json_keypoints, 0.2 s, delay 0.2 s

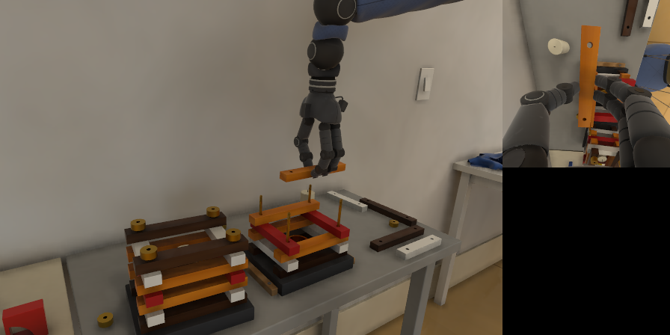R 682 -334 201, 2 -1 -100, -95 30 -2, 20, tips 0 -21 176, 15 21 178, -15 21 178. Base. Camera 261 379 456, 63 -72 -31, -75 -66 2
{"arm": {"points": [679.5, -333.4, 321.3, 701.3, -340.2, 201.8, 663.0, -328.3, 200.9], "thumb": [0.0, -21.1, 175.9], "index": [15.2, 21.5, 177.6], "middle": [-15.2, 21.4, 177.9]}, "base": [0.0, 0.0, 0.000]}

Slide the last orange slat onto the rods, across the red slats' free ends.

{"arm": {"points": [633.0, -250.0, 321.3, 647.3, -253.2, 201.5, 622.8, -245.9, 201.1], "thumb": [0.0, -1.6, 168.6], "index": [15.2, 5.6, 171.7], "middle": [-15.2, 4.5, 171.8]}}
